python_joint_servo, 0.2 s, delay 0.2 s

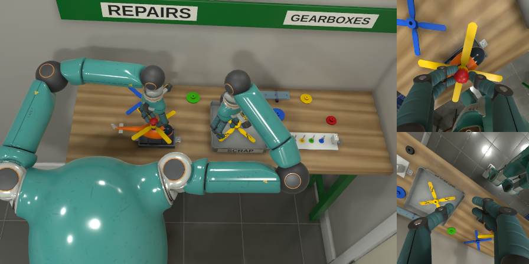R joints 136 132 -66 131 126 -114 -86, 263 -402 194, 0 0 -100, -54 84 0, 34, tips 0 -26 146, 12 25 147, -12 25 147. L joints 140 15 -71 86 -74 94 -33, 350 -175 120, 0 0 -100, -72 -70 0, 18, tips 0 17 145, 12 -16 145, -12 -18 146. Torso joints 323. Base. Camera -440 -170 1342, 51 -10 -85, -9 -99 7
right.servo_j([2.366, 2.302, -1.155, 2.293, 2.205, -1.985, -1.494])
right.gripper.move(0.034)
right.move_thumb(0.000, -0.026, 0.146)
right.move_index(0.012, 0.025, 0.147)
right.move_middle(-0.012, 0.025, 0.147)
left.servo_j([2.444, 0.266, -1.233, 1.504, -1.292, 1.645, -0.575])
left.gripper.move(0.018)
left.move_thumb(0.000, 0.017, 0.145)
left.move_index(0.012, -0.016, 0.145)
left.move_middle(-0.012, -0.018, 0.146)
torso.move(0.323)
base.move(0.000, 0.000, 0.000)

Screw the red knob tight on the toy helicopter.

right.move_thumb(0.000, -0.027, 0.146)
right.move_middle(-0.012, 0.026, 0.147)
left.servo_j([2.387, 0.247, -1.165, 1.510, -1.352, 1.708, -1.419])
left.gripper.move(0.003)
left.move_thumb(0.000, -0.002, 0.136)
left.move_index(0.012, -0.003, 0.141)
left.move_middle(-0.012, -0.001, 0.139)
